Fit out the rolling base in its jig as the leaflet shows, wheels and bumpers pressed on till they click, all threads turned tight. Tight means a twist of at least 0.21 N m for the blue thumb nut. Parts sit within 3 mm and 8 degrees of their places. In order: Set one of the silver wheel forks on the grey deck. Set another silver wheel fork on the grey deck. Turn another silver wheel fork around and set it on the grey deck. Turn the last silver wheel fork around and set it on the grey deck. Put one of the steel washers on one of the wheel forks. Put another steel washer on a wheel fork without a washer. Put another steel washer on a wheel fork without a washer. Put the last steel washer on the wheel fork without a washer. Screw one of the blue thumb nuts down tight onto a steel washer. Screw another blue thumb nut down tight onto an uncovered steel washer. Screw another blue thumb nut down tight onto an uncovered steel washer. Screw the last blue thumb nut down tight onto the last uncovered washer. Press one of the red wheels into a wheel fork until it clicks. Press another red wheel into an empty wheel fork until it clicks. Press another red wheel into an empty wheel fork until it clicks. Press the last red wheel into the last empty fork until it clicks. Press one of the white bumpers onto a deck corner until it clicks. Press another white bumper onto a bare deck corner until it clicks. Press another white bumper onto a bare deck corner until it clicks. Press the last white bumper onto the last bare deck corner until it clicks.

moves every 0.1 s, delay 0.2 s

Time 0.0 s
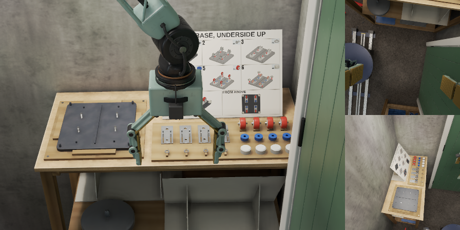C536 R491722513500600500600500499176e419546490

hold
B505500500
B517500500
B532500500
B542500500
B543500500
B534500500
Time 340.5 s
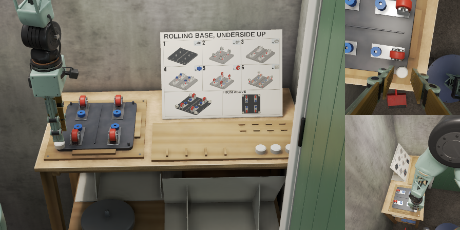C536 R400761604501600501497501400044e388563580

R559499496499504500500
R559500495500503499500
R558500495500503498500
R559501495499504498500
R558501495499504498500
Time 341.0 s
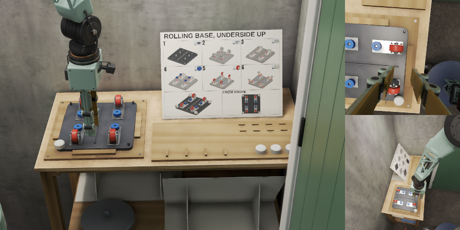C536 R425757603498600501492500400044e404562569

R559501495500503497500
R559501495500503497500
R558501495499504498500
R559501496499504498500
R559501495500503498500
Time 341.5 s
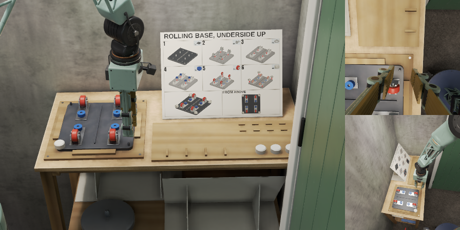C536 R458757601498600501486500401044e421566563

R558501495500503497500
R560501495500504497500
R558501496500504498500
R559501496500504498500
R559501496500503498500
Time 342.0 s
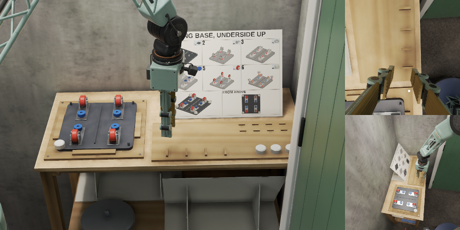C536 R488757599498600500479500402044e437574559

R558501496500503497500
R558501495500504497500
R558501496500504497500
R558501495500503498500
R559501495500503498500
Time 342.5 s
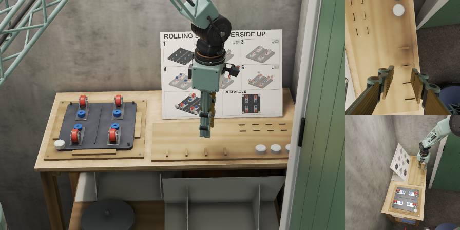C536 R515757598498600500474500403044e452584555

R558501496500503498500
R557502496500503497500
R551506497500503497500
R543511497500503497500
R529520498501503498500
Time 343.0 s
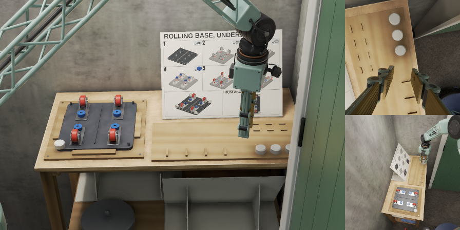C536 R548757596498600500468499405044e467598552

R515527499501502498500
R505525500
R501520500
R500510500
R500504500
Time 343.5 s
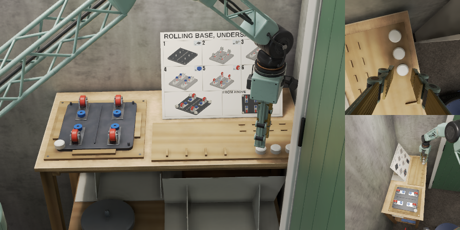C536 R559768595498600500465499406044e476611552

hold
hold
R500509500
R500516499
R500518500
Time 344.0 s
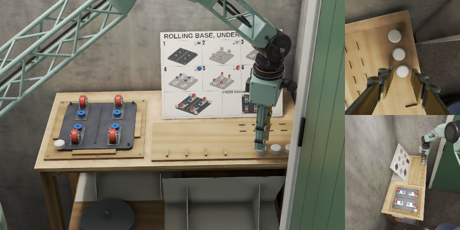C536 R559769595500600500465500406044e476612553

R500513500
R500506500
hold
hold
R500500500500500499479
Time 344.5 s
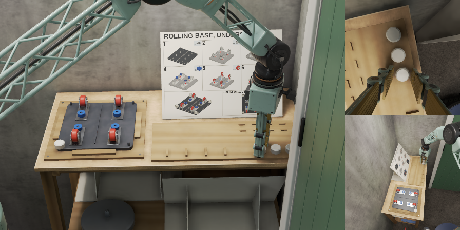C536 R559776595500600500465500406044e478616554

hold
hold
hold
hold
hold
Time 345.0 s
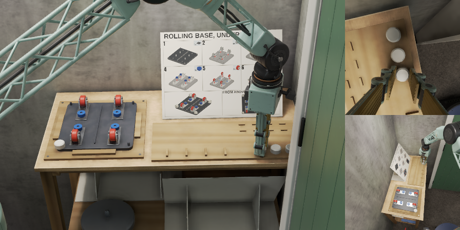C536 R558776595501600500465500406032e478615554

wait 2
R500489500
R499476500500499500500
R497461500500498501500
R494455501500497501500
R483457502499496501500
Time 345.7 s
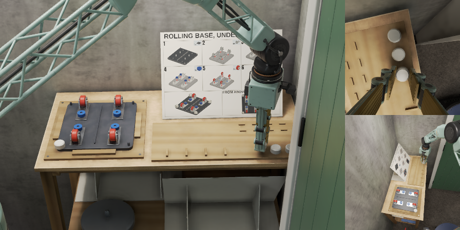C536 R558770595501600501466501406032e476612553

R470464503499495501500
R457480504499495501500
R449492505499495501500
R445500506499495502500
R444500506499496502500
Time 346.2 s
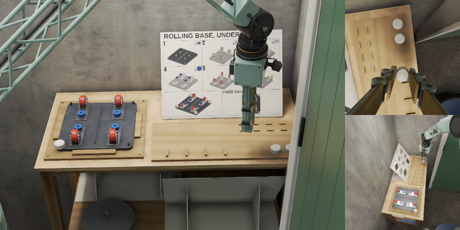C536 R547753596501600501472501404032e465595551

R444500505499496502500
R444500505500495502500
R445500505500495503500
R444500505499495503500
R445500506499496502500
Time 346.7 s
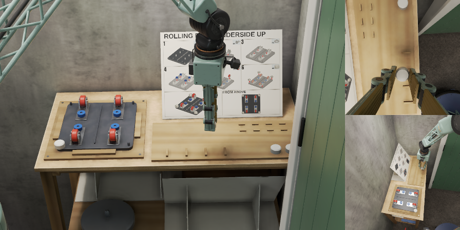C536 R515753598502600501481501402032e450581554

R446500506500496502500
R445500505500495502500
R445500505500495502500
R445501506499495503500
R447500506499496503500
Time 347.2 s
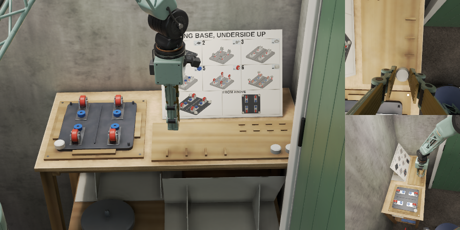C536 R489753601502600501488501401032e435571557

R451501505500496502500
R456503504500496502500
R465508503500497502500
R474512503500498502500
R486515501
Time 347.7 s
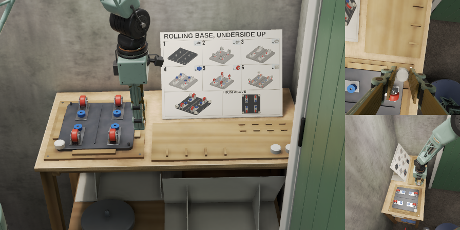C536 R461754603502600500497500400032e421565562

R495514501
R500509501
R501503500
hold
R500500500
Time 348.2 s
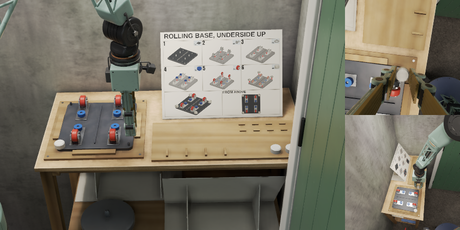C536 R455760603500600500498500400032e421568566

R499501500
R494506500
R490512500
R492517500
R497519499
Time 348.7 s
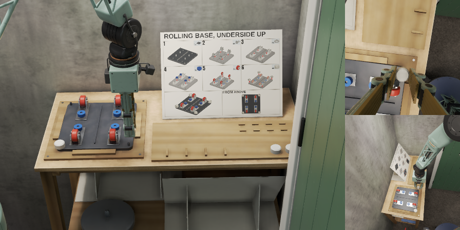C536 R454761603500600500498500400032e422569567

R500517500
R500513500
R500510500
R501508500
R501505500
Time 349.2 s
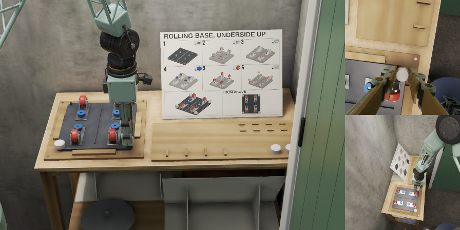C536 R453770603500600500498500400032e425574572

hold
hold
hold
R500503500
R500506500
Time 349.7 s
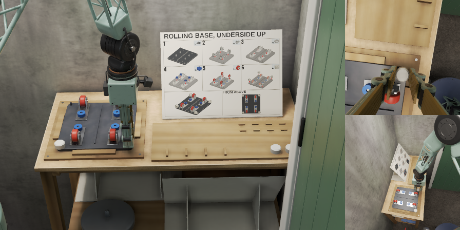C536 R453771603500600500498500400032e426576573

R500507500
R500505500
R500505500
R500505500
R500507500
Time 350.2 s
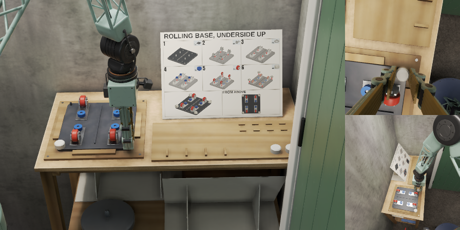C536 R453773603501600500498500400032e427577574

R500508500
R500508500
R500509500
hold
hold
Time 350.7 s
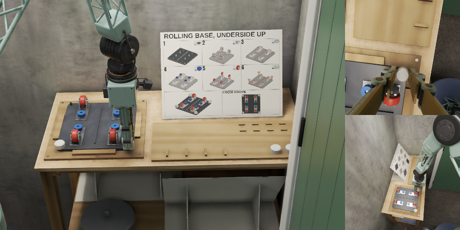C536 R453773603501600500498500400032e427577574

hold
R500505500
R500501500
R500500500
R500499500
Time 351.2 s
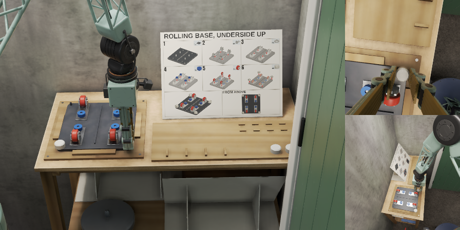C536 R453773603501600501498501400032e427577574

hold
R500498500
hold
hold
R500498500500499500512
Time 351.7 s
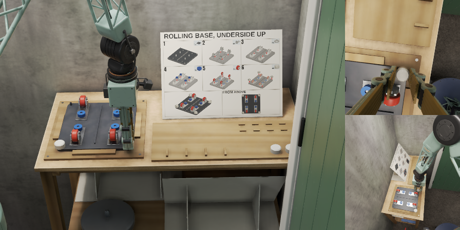C536 R453773603500600501498501400032e427577574

hold
hold
hold
R500501500
hold
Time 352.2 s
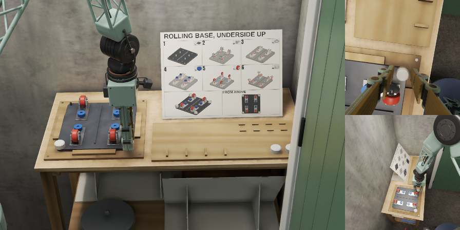C536 R453773603501600501499501400044e427577574

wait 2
R500486500
R502472500
R512463498500502500500
R526467498499503501500
R541479497499504501500
